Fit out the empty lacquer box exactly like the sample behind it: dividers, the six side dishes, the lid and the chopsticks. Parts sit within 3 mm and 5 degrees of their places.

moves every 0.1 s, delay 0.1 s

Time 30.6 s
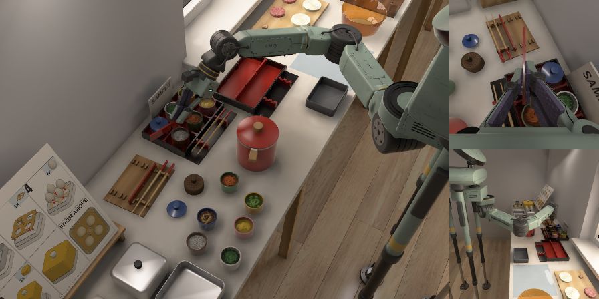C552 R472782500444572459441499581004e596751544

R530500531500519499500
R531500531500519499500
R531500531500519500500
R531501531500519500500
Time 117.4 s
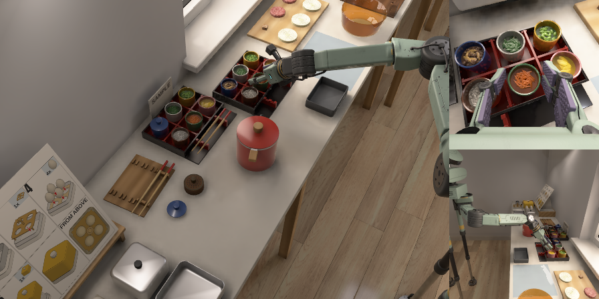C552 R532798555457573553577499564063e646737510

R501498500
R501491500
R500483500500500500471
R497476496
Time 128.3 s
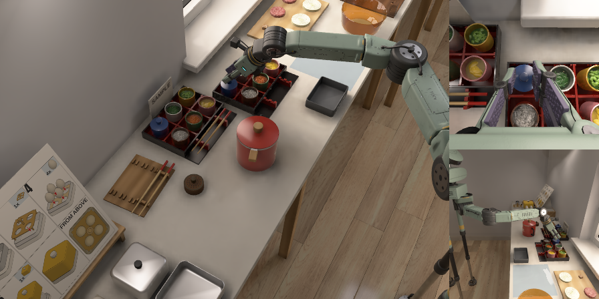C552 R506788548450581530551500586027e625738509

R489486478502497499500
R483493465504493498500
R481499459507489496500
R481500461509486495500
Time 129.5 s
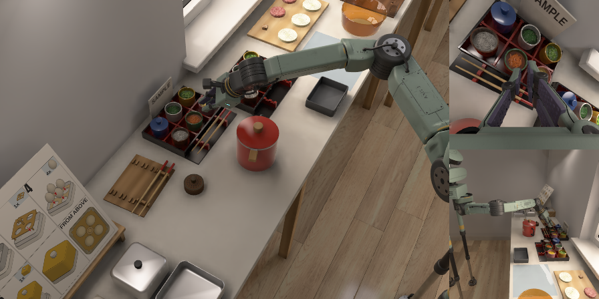C552 R487784507448581529497465594010e608729502

R484500467510484495500
R484501466510483495500
R484500466509484495500
R484499466509484494500
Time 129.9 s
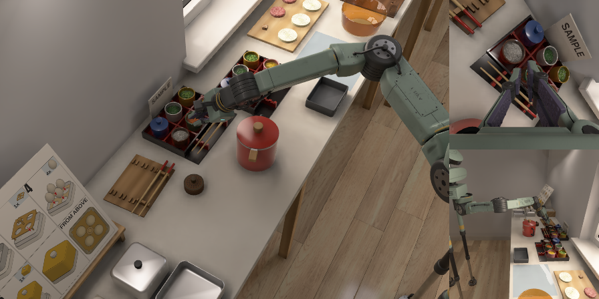C552 R481784494448580528474453584010e600726498

R483500465510484494500
R484501466510484495500
R484500466510484495500
R484499467509484495500
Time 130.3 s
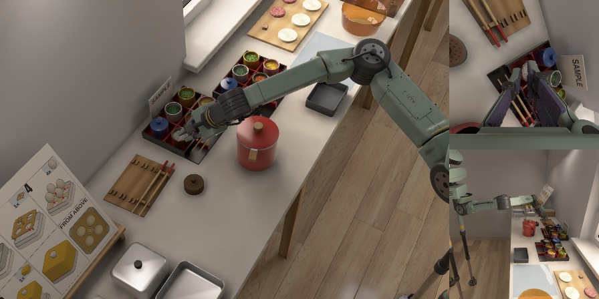C552 R474784480448581528452445568010e591725492

R484499466509484495500
R484500466510484495500
R483502464510484495500
R481505460509485495500
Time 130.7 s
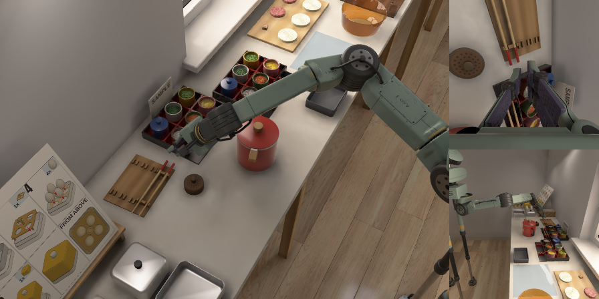C552 R467784465447581527434441547010e582724484

R481513459506489496500
R482523462503494498500
R487527472501498500500
R492523484
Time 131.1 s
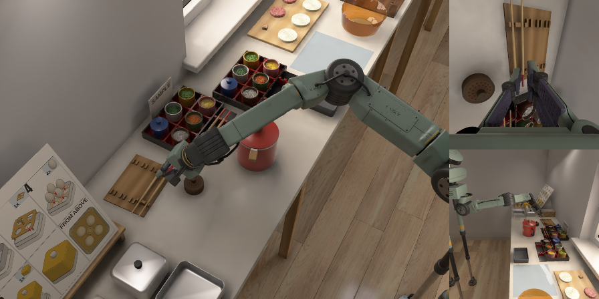C552 R460792450448581526427442536010e572728475

R497514493
R499507498
R500502500
hold
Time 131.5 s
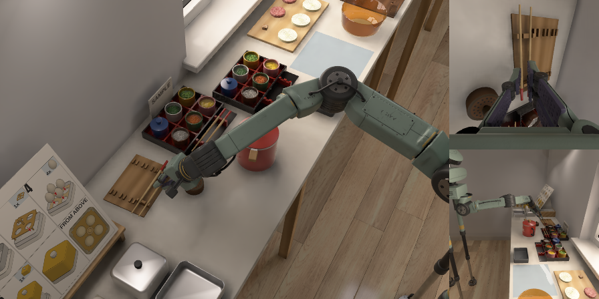C552 R459796449447581526428441536010e571730474

hold
R498507502
R495515503500499500500
R493519504
R492516503
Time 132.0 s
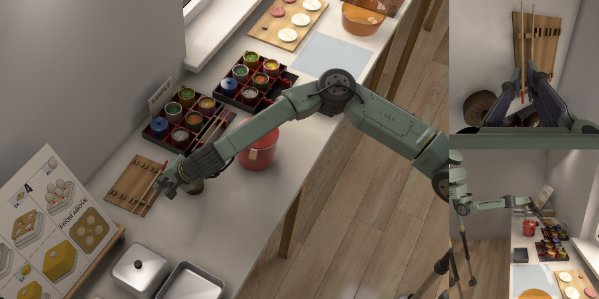C552 R458801450447581526427441536010e569733473

R493512503
R494510503
R497506502
hold
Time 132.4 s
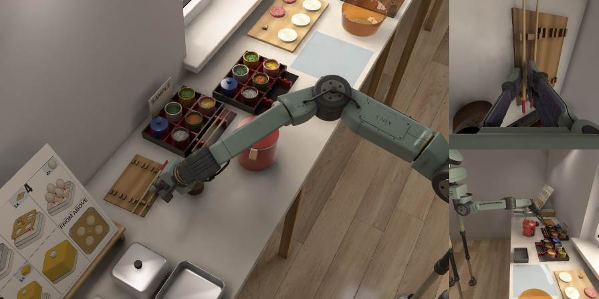C552 R455805451447581526427441536010e568736472

hold
R500500500500500500490
hold
R500500500
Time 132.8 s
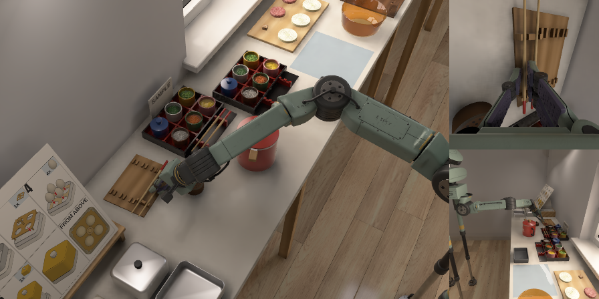C552 R455805451447581526427441536006e568736472

hold
hold
hold
hold
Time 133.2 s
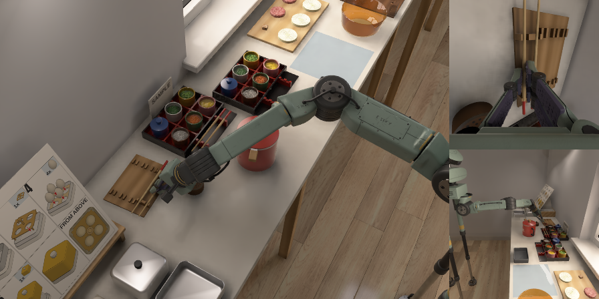C552 R455805451447581526427441536005e568736472

hold
R500492500
R500484501
R503476503
R506471507
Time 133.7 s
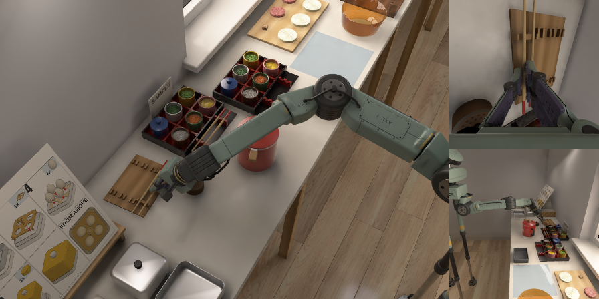C552 R456801451447581526427441536005e569733473

R512463513
R517458518
R524460526
R529468531
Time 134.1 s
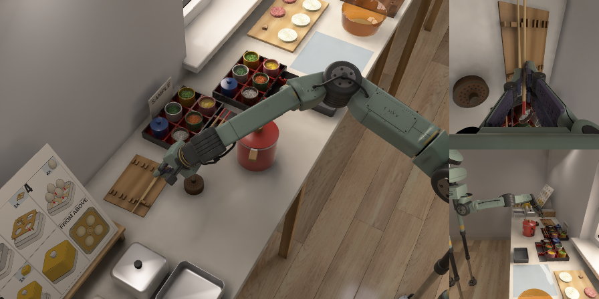C552 R461786456447581526428441535005e577724479

R534477537
R537486539500501500500
R538495540e541496529
R538499542501502501500e542505530
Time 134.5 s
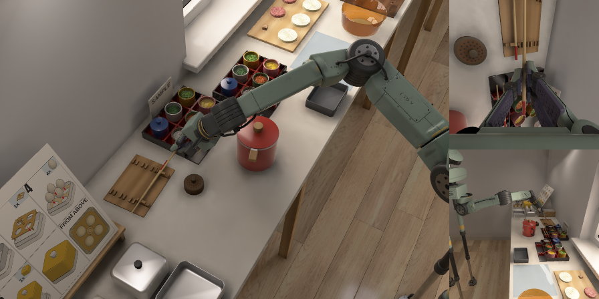C552 R475777471447580526428440536005e593718491

R538501541e542507527
R538501542501502501500e544502523
R539501541
R539500542500502500500
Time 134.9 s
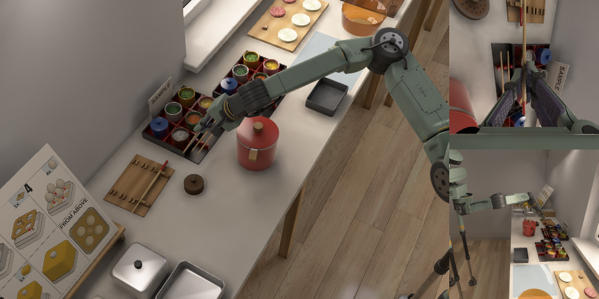C552 R490777488446579528430439537005e611720501

R539500542500502500500
R538500541
R538501541501501501500
R537500540501501501500
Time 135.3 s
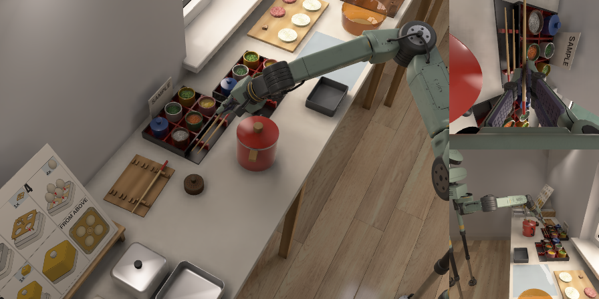C552 R506777505446579530431438538005e630720506

R538500541501502501500
R538500540500502501500
R539501541
R538502540500501501500
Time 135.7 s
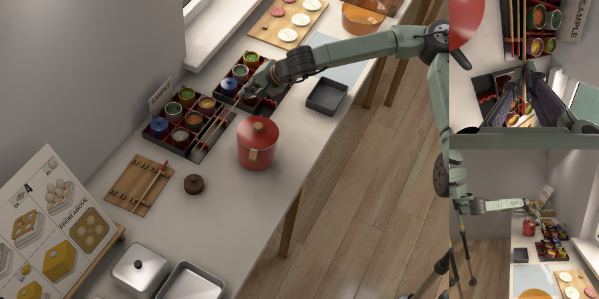C552 R522777522445577531433437539005e647722507

R538506541
R537513540501501501500
R534524536
R528532530
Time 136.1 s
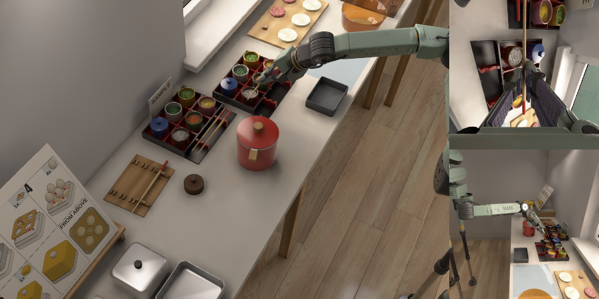C552 R537781538444577532434436539005e662727506

R523539524
R516538517
R510531510
R504520505
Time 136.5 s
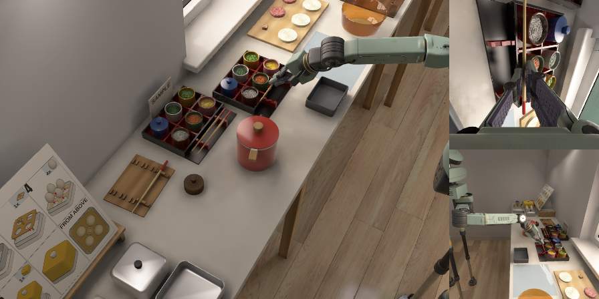C552 R546796547444577533434436539005e667736506

R502510501
hold
R500500499
hold
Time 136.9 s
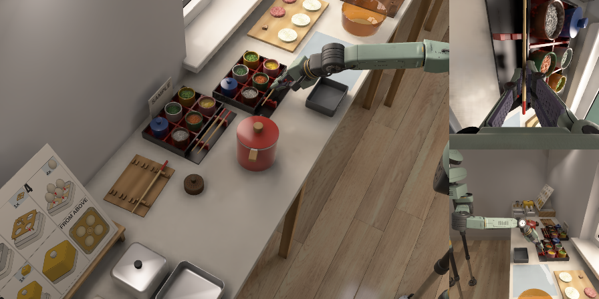C552 R546800548445577533434436539005e667738507

R499501500
R499504500
R499508500
R499509500
R499508500
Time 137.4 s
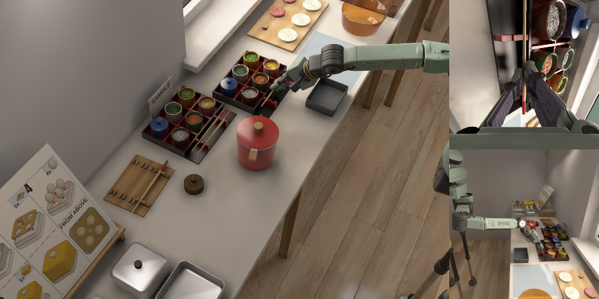C552 R546802548445577533434436539005e666739507

hold
hold
hold
R501500500500500500510
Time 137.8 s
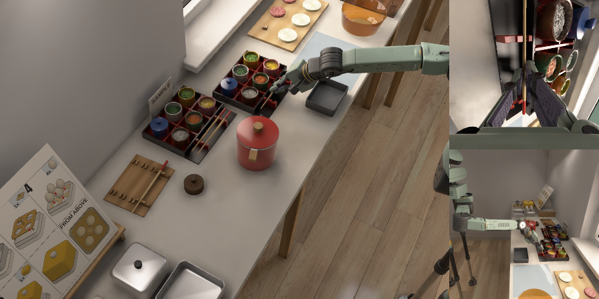C552 R546803548445577533434436539005e666740507

R501500500500500500507
R500500500
hold
R502496499
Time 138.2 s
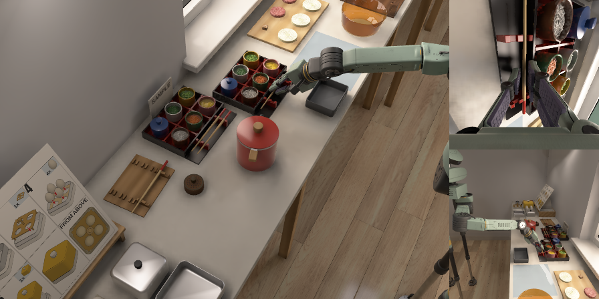C552 R546803548445577533434436539013e666740507

R506490497
R507483495
R502478496
R493474494
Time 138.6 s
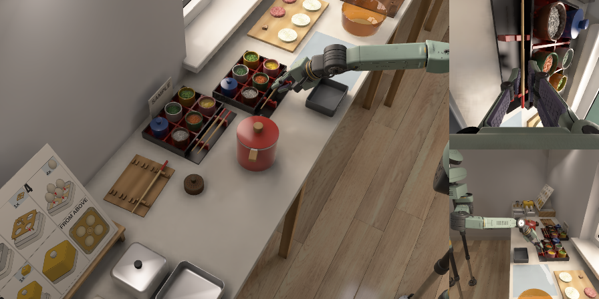C552 R548797546445576533434436539013e669736506

R482472489
R469476482499499499500
R457485478498499499500
R449494476497498499500
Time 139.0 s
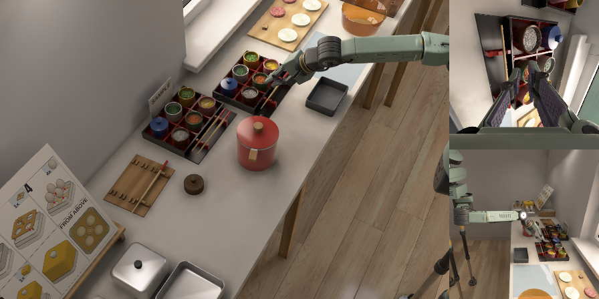C552 R537788540445577531433437539013e659731507

R447499475497498499500
R448500474496497498500
R450500472496497498500
R451500469496497498500
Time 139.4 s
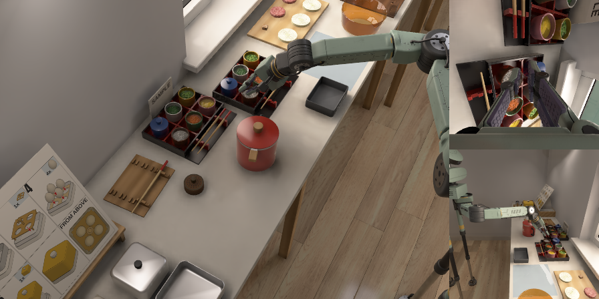C552 R515788529446581525430441540013e638731509

R452500468496497498500
R453500465495497498500
R455500464495497498500
R458500462495497499500
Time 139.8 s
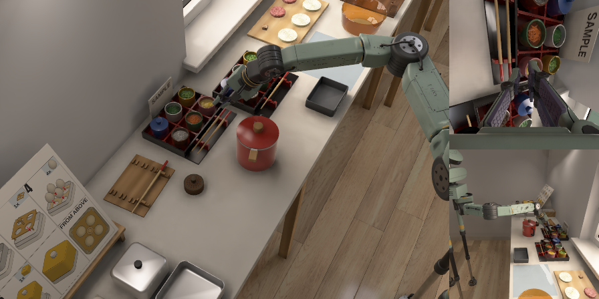C552 R496788515448584517426446541013e618732506

R459500460495497499500
R460500457496497498500
R462500456496497498500
R465500455496497498500
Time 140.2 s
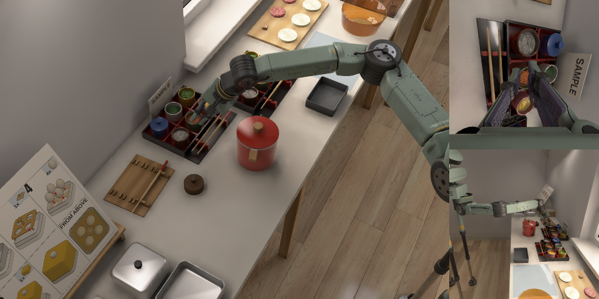C552 R480788498450586509423451541013e600733500

R466500452495497498500
R468500451495497498500
R470500449495496499500
R472500449496497499500
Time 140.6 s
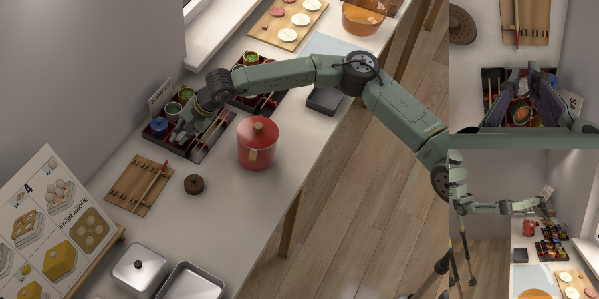C552 R466788477453588500420456541013e585735490

R474499450497498499500
R475502450497498499500
R477509455
R481515467
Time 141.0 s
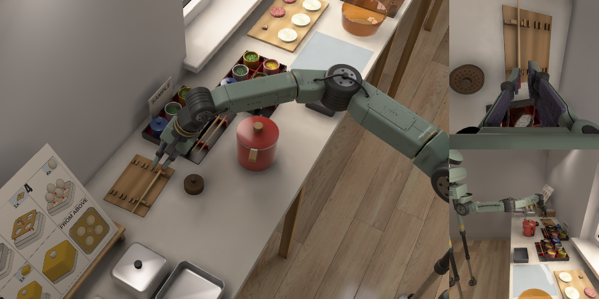C552 R457789460454589496418459540013e575736481

R488516481
R494513493
R498506499
R500501500
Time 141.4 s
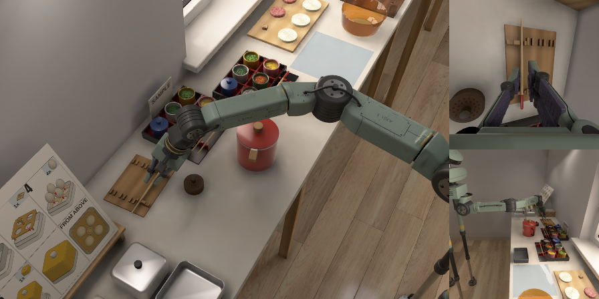C552 R453795453454589496418459540013e569739474

hold
hold
R498508502
R497516503
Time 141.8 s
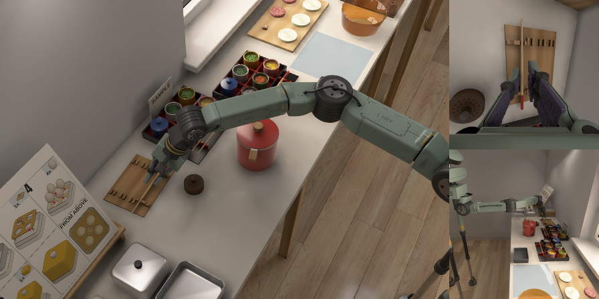C552 R453795453454589496418459540013e569739474

R496520503
R496518503
R496514503
R497512502
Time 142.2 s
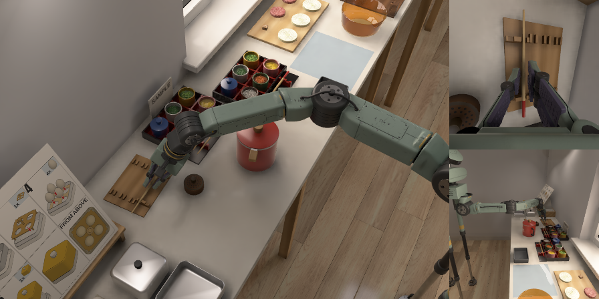C552 R451803454454589496418459540013e568744473

R498507501
hold
hold
R500499500500500500487
hold
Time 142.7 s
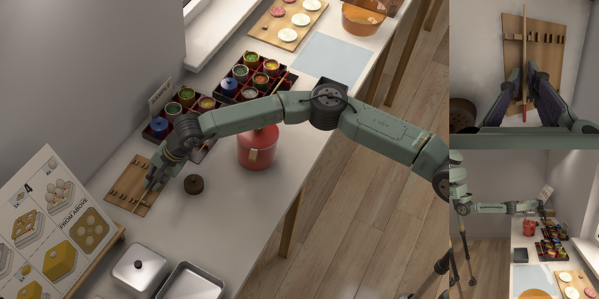C552 R450804454454589496418459540013e568745472

hold
R500500500
hold
hold
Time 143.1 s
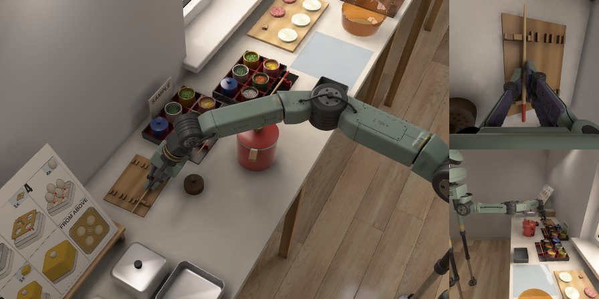C552 R450804454454589496418459540006e567745472

hold
hold
R500493500
R501484501
R505474504
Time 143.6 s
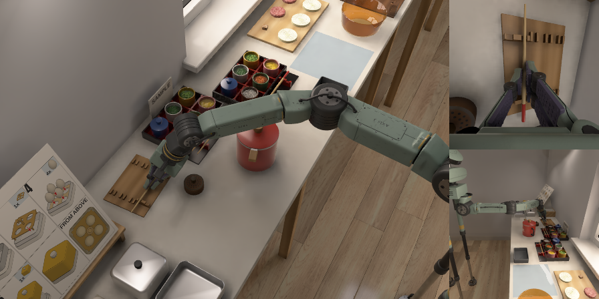C552 R450801454454589496418459540006e568743472

R510470510
R519468520
R527469529
R534478537500500501500
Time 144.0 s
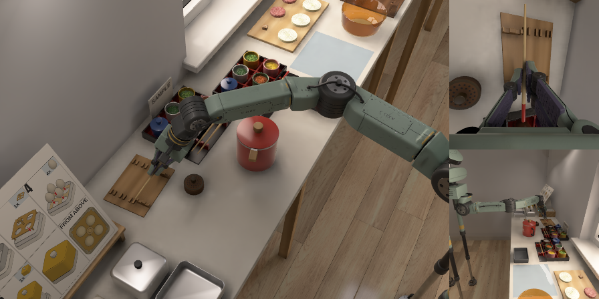C552 R457789462453588496418458540006e575736481

R537489541501500502500
R538497544501501502500
R538499544501501503500
R539500545502501503500
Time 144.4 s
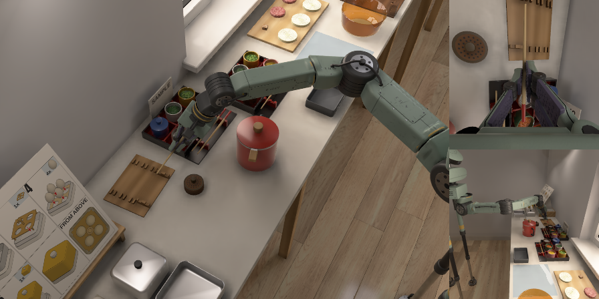C552 R473786479450586498421455540006e592734495

R539501544502501503500
R538500543502501503500
R539500545502501503500
R539500544502501503500
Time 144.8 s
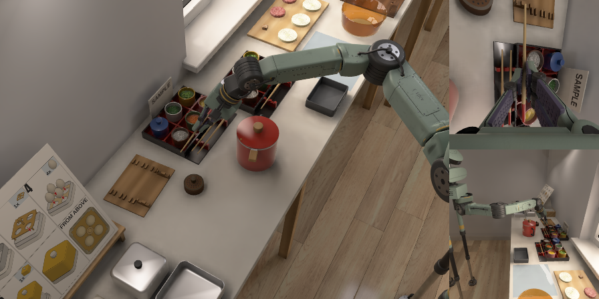C552 R488786497446584502423449540006e612734505

R539501544502501503500
R539500544502501504500
R538500543502501504500
R541500543502502504500
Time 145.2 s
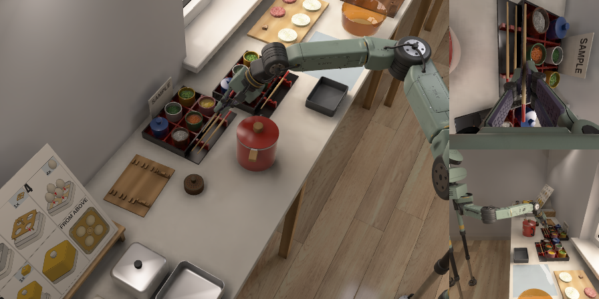C552 R504786515441581505427444540006e631737510

R542500541502502503500
R545500538502501503500
R546500534502501504500
R549500531502501504500
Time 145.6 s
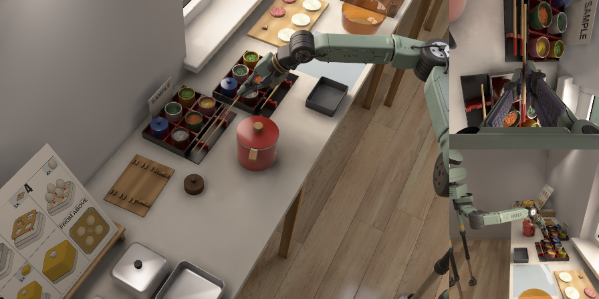C552 R522785531437577509431439539006e650741510

R551501529502501503500
R551504525501501502500
R550509522
R541521519500500501500
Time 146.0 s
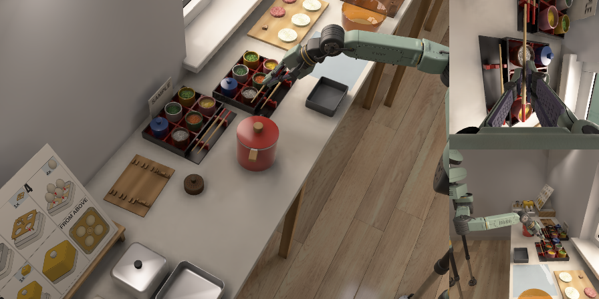C552 R543787541434575511434436539006e669746506

R528531515
R514531509
R506522505
R502511502
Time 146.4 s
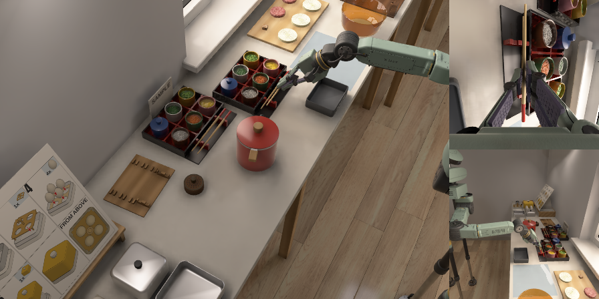C552 R551798546434574511434435539006e675753504

hold
R500501500
hold
R500501500
R500504500
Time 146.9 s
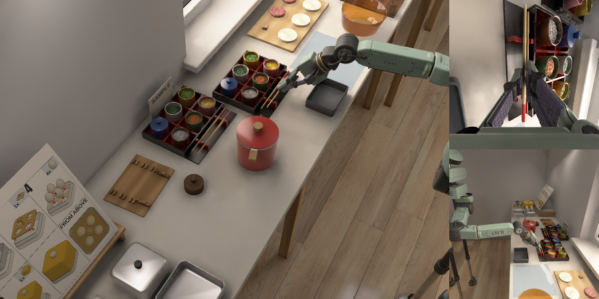C552 R551799546434574511434436539006e675754504

R500508500501500499500
R500509500
R499508500
hold
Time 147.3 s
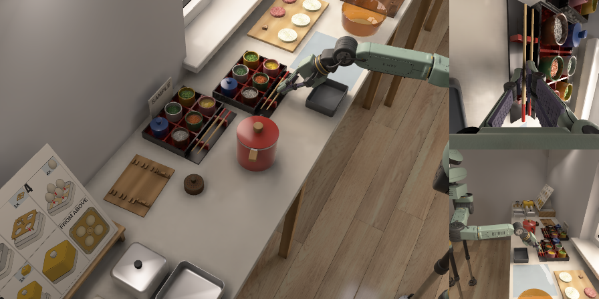C552 R551802546435575511434436538006e675755504

hold
hold
R500500500500500500510
R500500500500500500507
hold
